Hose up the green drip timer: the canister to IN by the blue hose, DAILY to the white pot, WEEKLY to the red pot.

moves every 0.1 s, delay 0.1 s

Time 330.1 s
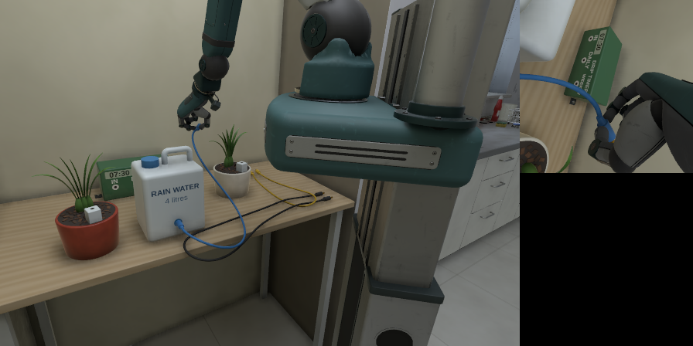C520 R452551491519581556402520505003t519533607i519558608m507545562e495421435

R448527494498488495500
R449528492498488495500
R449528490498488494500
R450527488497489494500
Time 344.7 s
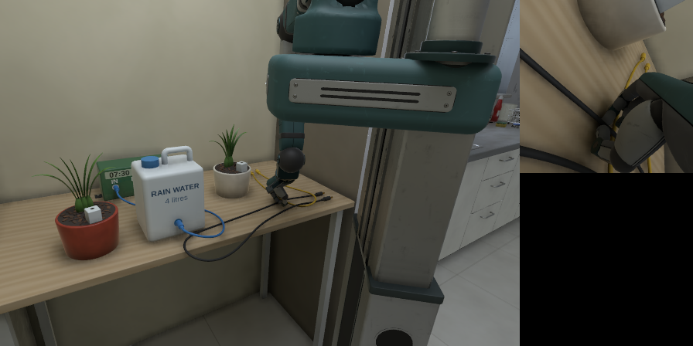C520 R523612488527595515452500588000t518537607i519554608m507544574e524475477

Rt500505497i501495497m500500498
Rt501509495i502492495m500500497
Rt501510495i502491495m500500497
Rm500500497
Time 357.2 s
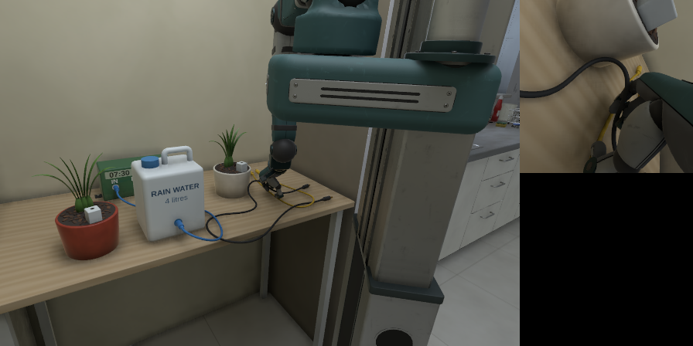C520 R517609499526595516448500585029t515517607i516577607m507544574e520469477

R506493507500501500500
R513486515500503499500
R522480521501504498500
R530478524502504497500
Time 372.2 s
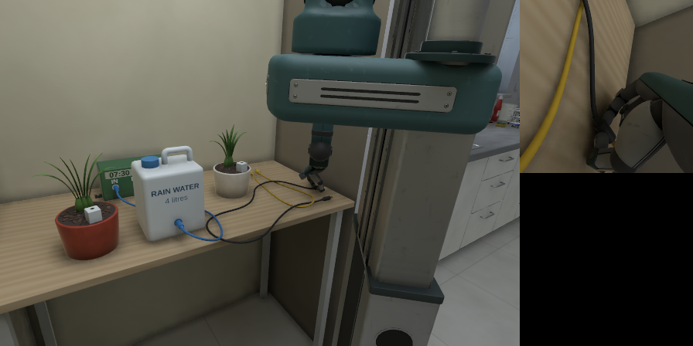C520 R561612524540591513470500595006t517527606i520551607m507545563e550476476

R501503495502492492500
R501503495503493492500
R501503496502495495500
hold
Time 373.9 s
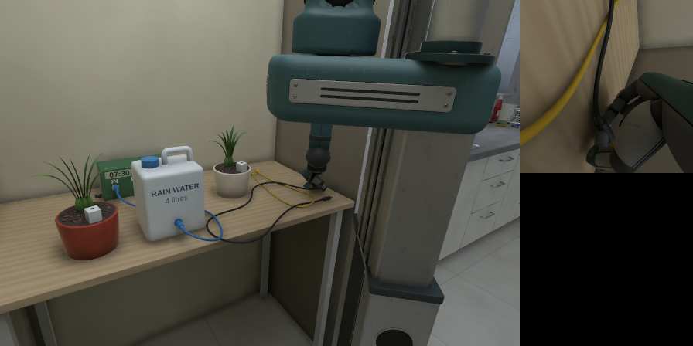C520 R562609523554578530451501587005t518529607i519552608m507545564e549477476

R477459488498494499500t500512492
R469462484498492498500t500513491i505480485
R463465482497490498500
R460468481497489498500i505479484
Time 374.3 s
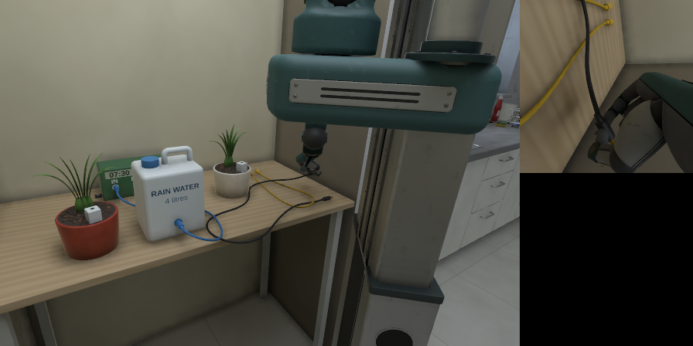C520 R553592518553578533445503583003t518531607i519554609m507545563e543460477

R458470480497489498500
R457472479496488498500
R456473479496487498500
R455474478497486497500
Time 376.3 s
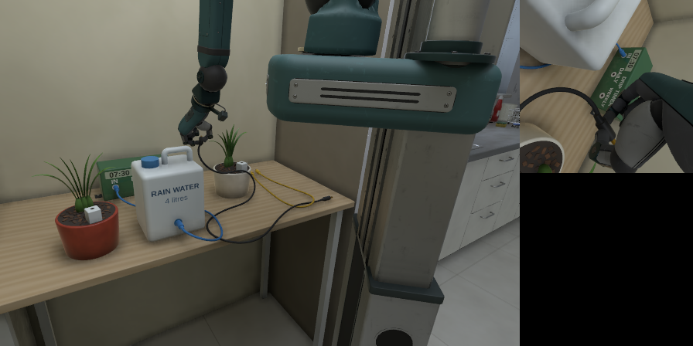C520 R454561485521577560408536487003t517531607i519554609m507545563e483422445

R446519500497489495500
R448521495497489495500
R449523490497489495500
R451525486497489495500
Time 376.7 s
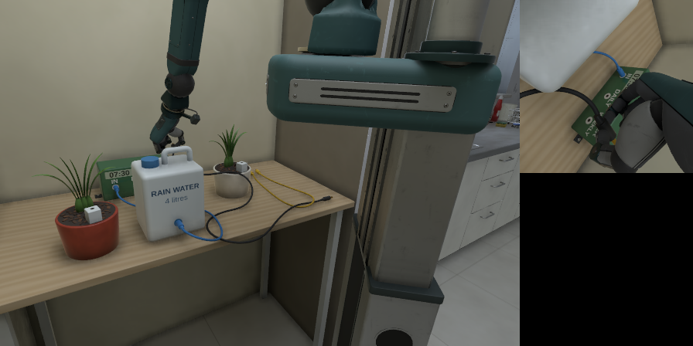C520 R432568485518578561414543471003t516531607i519554609m507545563e473433442

R453526481497488494500
R456527478497488494500
R459529477498488494500
R462531479498489494500
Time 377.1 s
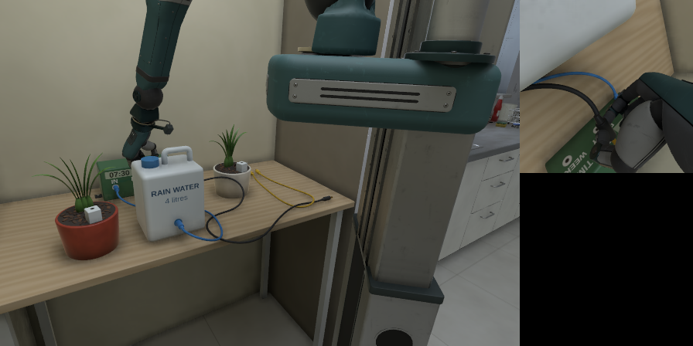C520 R413579478515578560425549455003t516531607i519554609m507545563e463447437

R470531489499491495500
R479529502500493497500
R490520511
R498510514500500499500
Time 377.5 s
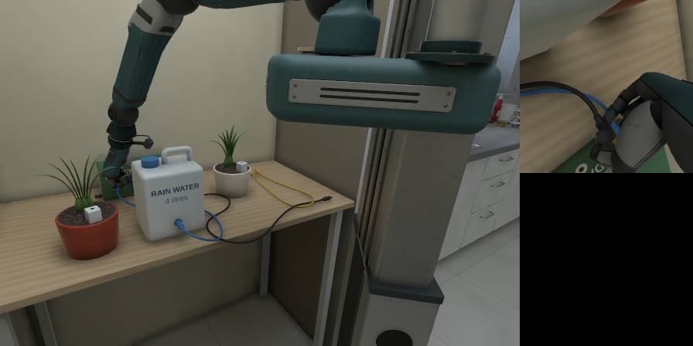C520 R401592473513578561436553445003t516531607i519554609m507545563e458466433

R501503510
hold
R500500501501500501500
hold
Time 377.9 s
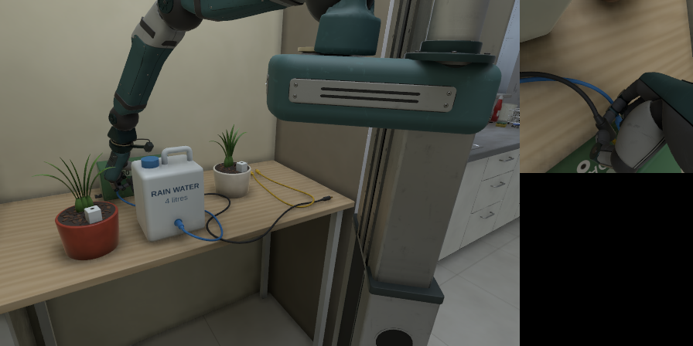C520 R400595477514578561436554445003t516531607i519554609m507545563e459471435

hold
hold
hold
R507506506500502500500
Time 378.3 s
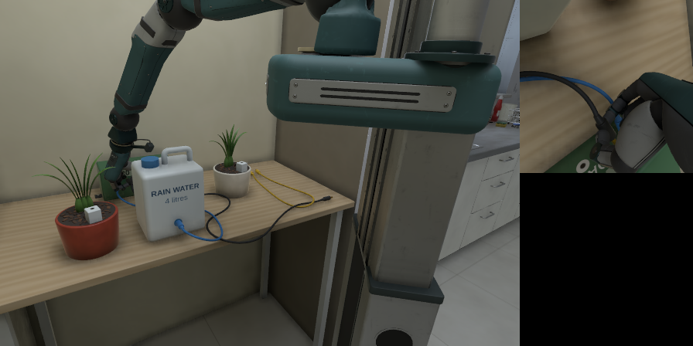C520 R400595478513578561436554445003t516531607i519554609m507545563e459471435

R514513512499505500500
R517517516499506500500
R515517516500504500500
R511514515
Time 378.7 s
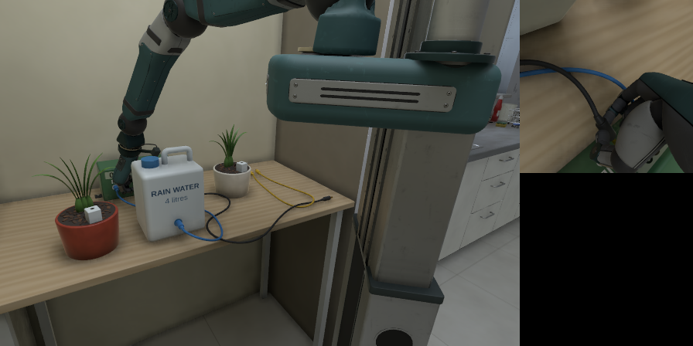C520 R405600483517578560433554449003t516531607i519554609m507545563e461475437

R506509512
R502503508
R501501503500500500500
hold
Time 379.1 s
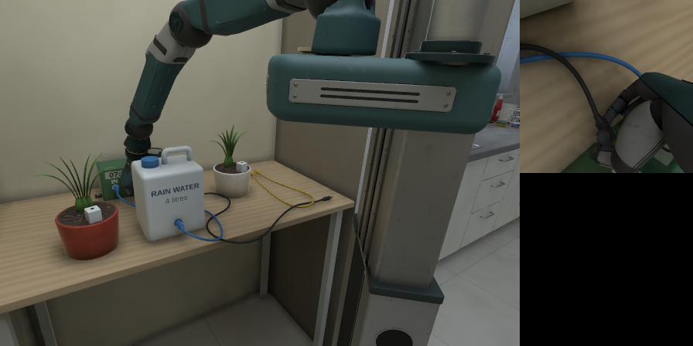C520 R407603487518578560433554450003t516531607i519554609m507545563e463480440

hold
R499499501
R499499502
R498500504500501500500
R498500505
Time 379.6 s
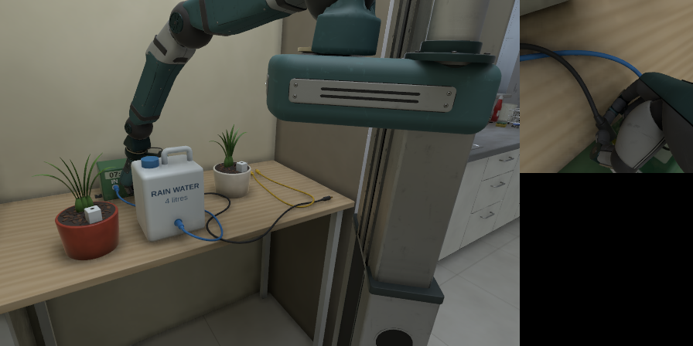C520 R407603487518578560433554450003t516531607i519554609m507545563e463480440

R497500505
R497500504
R498499503t500511492i505478482
R498498501
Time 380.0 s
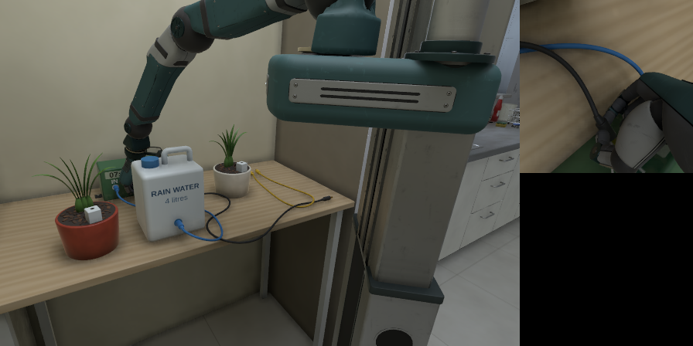C520 R406603489518578560432554450003t516531607i519554609m507545563e464482440

R497497502
R496497502
R497497502501499501500
hold
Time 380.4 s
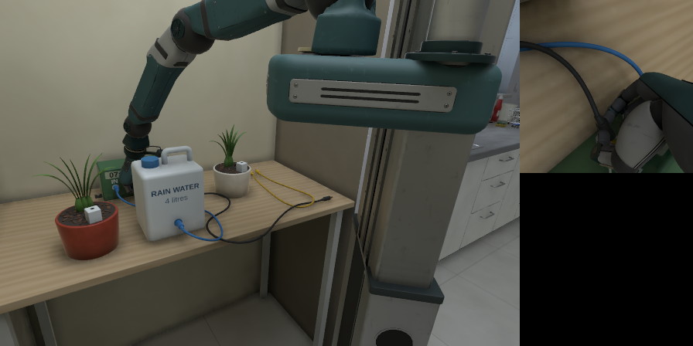C520 R405603490519578560432554450003t516531607i519554609m507545563e464483440

hold
R497497504500500500500t502514490i506476478
R496497506t502517488i506475476
R495496508
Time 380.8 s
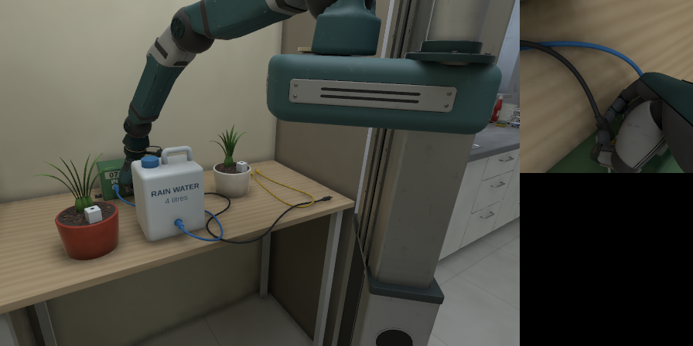C520 R405603490518578560433554450003t516532607i519554609m507545563e464483440

R495497508i506474476
R495495509
R494495510
R494494510t503519486i506475478
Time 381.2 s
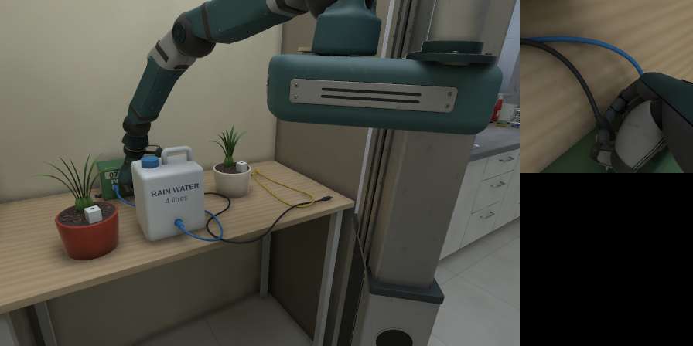C520 R405603491519578560433555450002t517532607i519554609m507545563e465485440

R494494510
R496494511
R496494510501500501500
Rt500516488
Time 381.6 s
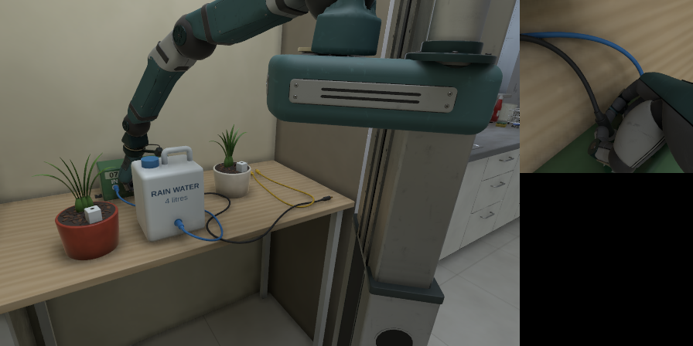C520 R404602492519578560433555450001t520534606i519556609m507545563e465486440

hold
R498494506
hold
hold
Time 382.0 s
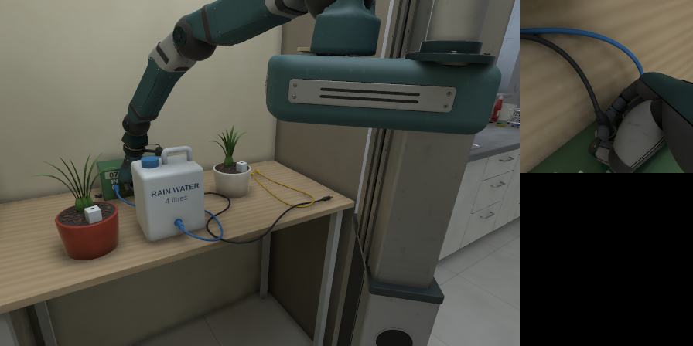C520 R404602493518578560433555450001t520534606i519557610m507545563e465486440

R498498502
R499500499500500500500
R501501497
R502501497500500500500
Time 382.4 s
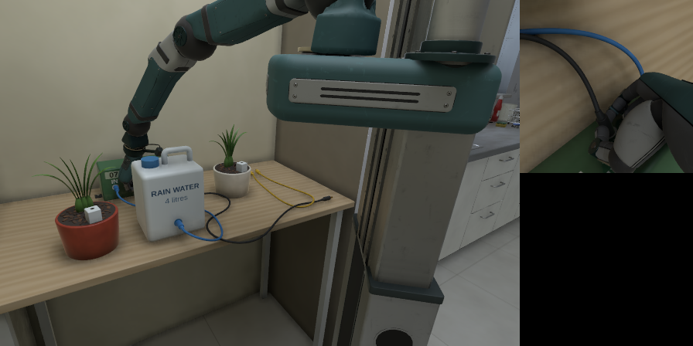C520 R404602493518578560434555449001t520534606i518556610m507545563e465486440

R502500497
R502500497
hold
hold
R500499499 B500500500
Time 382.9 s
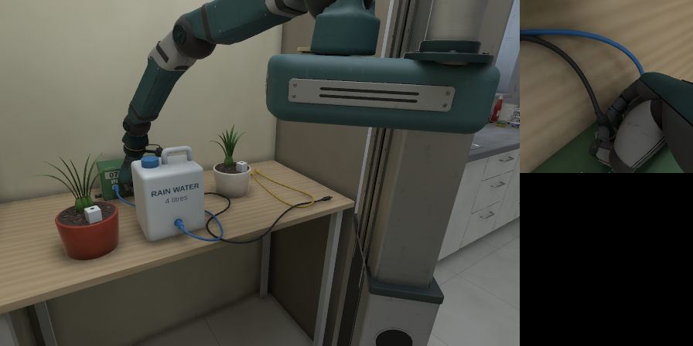C520 R404603493518578560433555450001t519534606i518556610m507545563e465485440

hold
hold
hold
R500500500
hold
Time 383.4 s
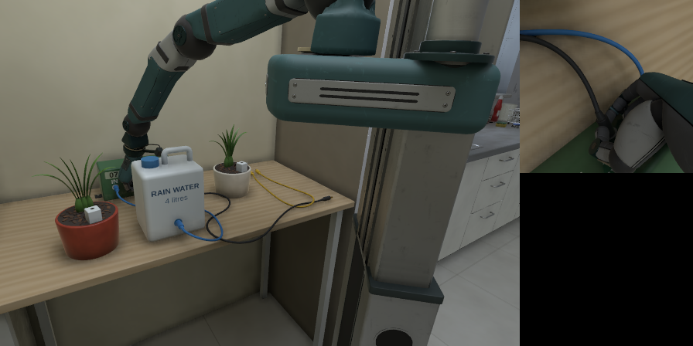C520 R404603493518578560433555450001t519534606i518556610m507545563e465486440

hold
hold
R501500498t501514493i505479486
R502500497t500504498i501493497
Rt500499500i500501500
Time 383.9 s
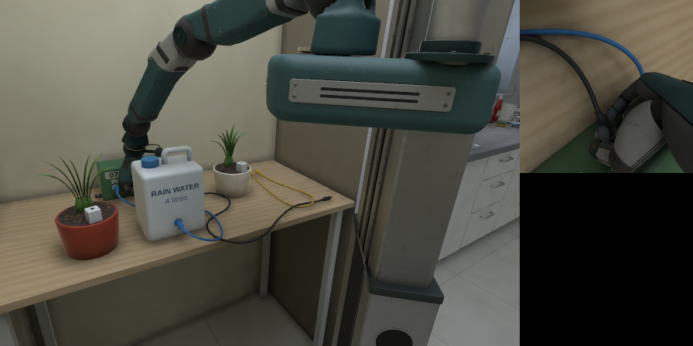C520 R404603493518578560433555450001t519534606i518556610m507545563e465486440

R502499496t501497499i500503499
R500493489500498500500t501495499i500505498m500500501
R499483481500497499500t499489500i499512497m500499505
R505472475499499499500t498491501m500498507
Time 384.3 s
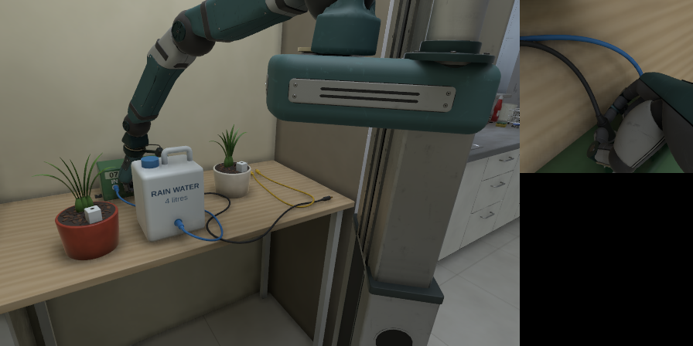C520 R404602490518578561434555449007t519531606i518560610m507545563e464482440

R514466475498502499500t498498500i499506499m500498508
R526464482497508500500i499500500m500500506
R536467491497514501500i500498500m500501504
R541472499497518503500
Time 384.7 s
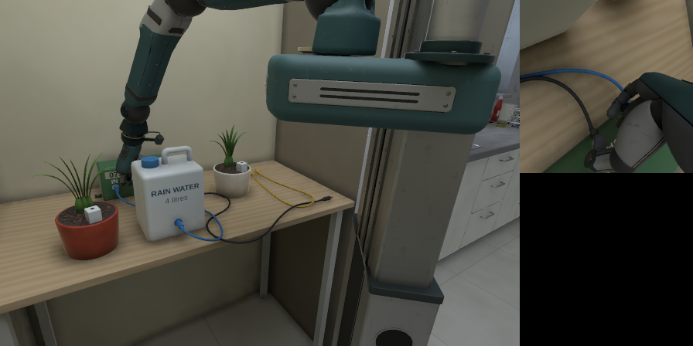C520 R410589481519579558432554450016t517525606i517569608m507543572e462461439

R542477503498519504500
R542481504498518504500m500500501
R542484505498518504500
R543487506499518504500
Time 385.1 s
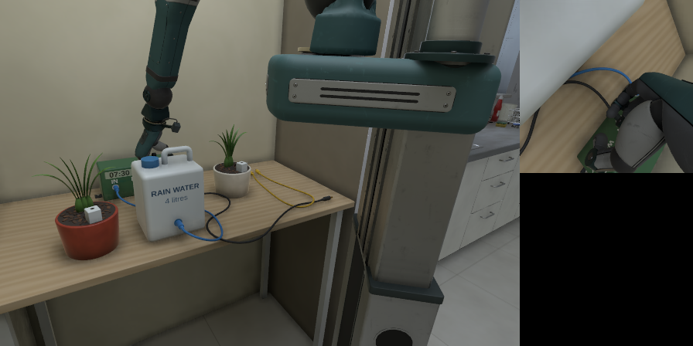C520 R427579481529582550419548467015t517526606i517568608m507544574e468444442

R543488505499518505500
R544490504500518505500
R545492503500518505500
R548495502500518505500
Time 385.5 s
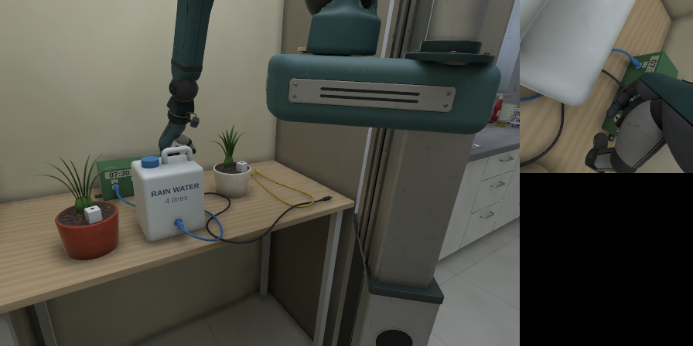C520 R445574483534585540410541489015t517526606i517568608m507544574e476434446

R550498500501518505500
R553501497502517505500
R554504495502517505500
R554507495502517505500
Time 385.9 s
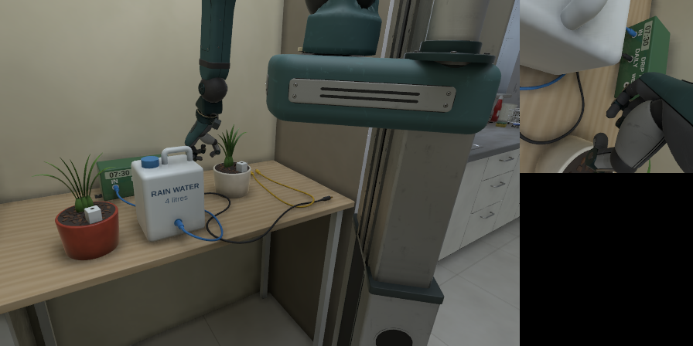C520 R465573483536588532407534513015t517526606i517568608m507544574e485429452

R554510496502517504500
R553512497503517504500
R551513498503518504500
R550513499503518504500
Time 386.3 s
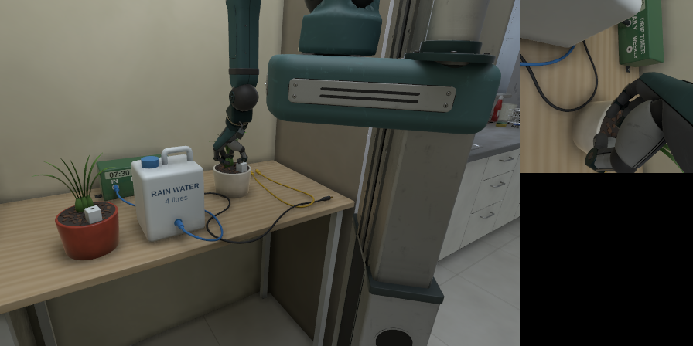C520 R487576482537590525411526537015t517526606i517568608m507544574e495432460

R548514500503518504500
R546515501503518503500
R546516501503518503500
R545517499504517503500
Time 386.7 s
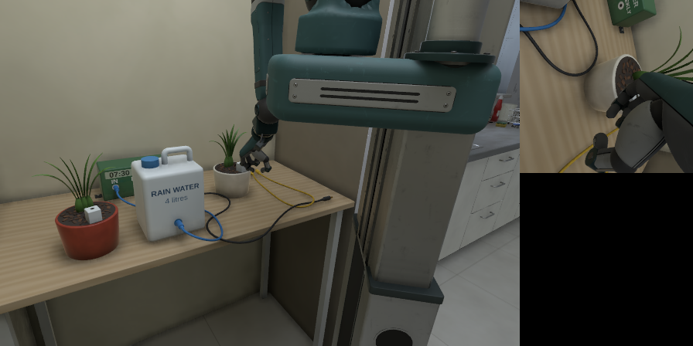C520 R506582482537591518423519561015t517526606i517568608m507544574e507440469

R544518497505517503500
R542520495507517503500
R539522492508516503500
R530522487508512502500
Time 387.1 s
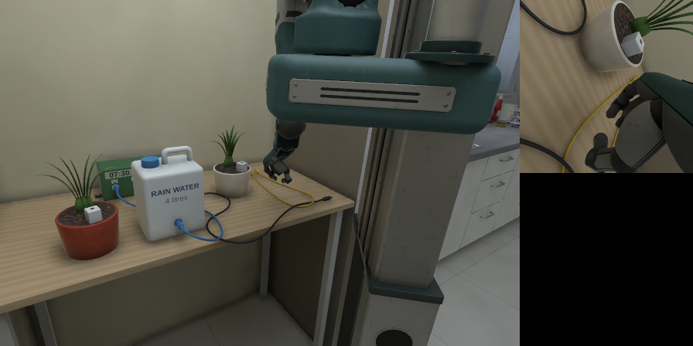C520 R524590481536592515440510579015t517526606i517568608m507544574e522452476

R519521485507507501500
R509521490505504500500
R504519498
R501511502
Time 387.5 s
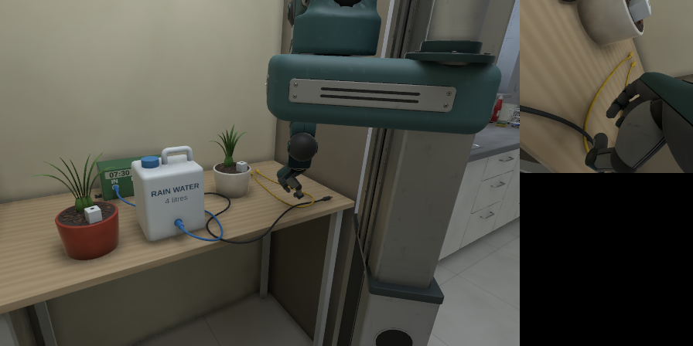C520 R533599477535592519450501587015t517526606i517568608m507544574e531467478

hold
hold
hold
R500513499t500502500i500498499
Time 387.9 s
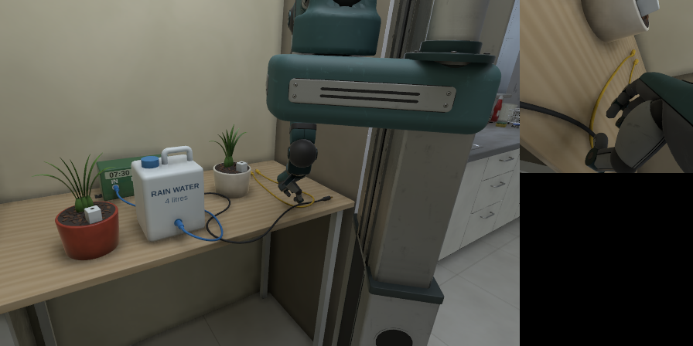C520 R533602478535591520450501587015t517526606i517568608m507544574e531470478

R500525498501500500500t501510497i502490496m500500498
R500526498t500503499i500497499m499500500
R499519499t501511496i502490496m500500498
R499510500t500499502i500502503m500500501
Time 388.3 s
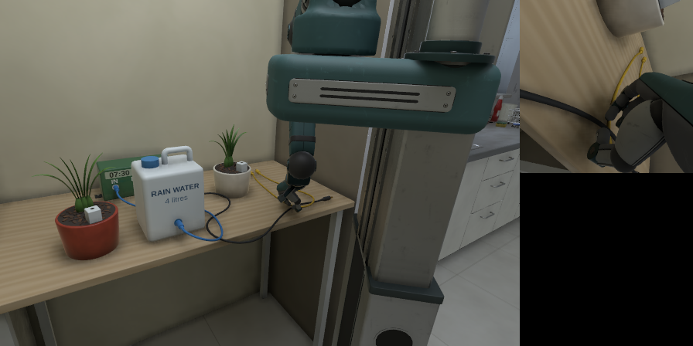C520 R533611477535591520450500587006t518531605i518562606m506543573e531478477

Rt500503499i501495499m500500499
R500500500t500495503i499504503m500500502
hold
hold
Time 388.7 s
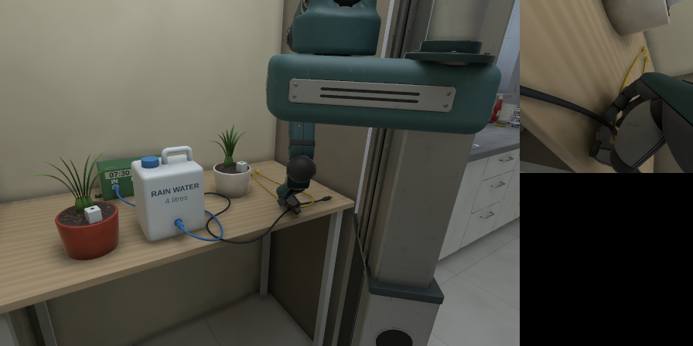C520 R533612477535591521450500587004t518533605i519560606m506543573e531481477

Ri499503501
R500501500t500504500i500496501
hold
hold
Rt500503500i501495500
